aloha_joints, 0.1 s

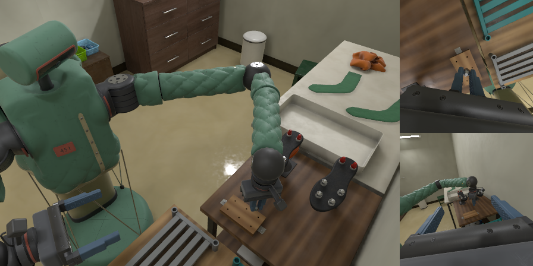R joints 53 35 -17 127 -81 60 -11, 620 -82 406, 17 98 -7, 98 -17 9, 110. L joints 99 58 -90 109 -84 95 21, 733 319 144, 1 0 -100, -51 -86 0, 15. Torso joints 488. Camera 969 -133 928, -54 48 -70, 66 75 1
[1.719, 1.015, -1.565, 1.904, -1.465, 1.662, 0.358, 0.14, 0.920, 0.607, -0.295, 2.214, -1.406, 1.051, -0.189, 1.00, 0.488]

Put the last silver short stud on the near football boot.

[1.766, 1.025, -1.551, 1.892, -1.426, 1.710, 0.853, 0.06, 0.920, 0.607, -0.295, 2.214, -1.406, 1.051, -0.189, 1.00, 0.488]
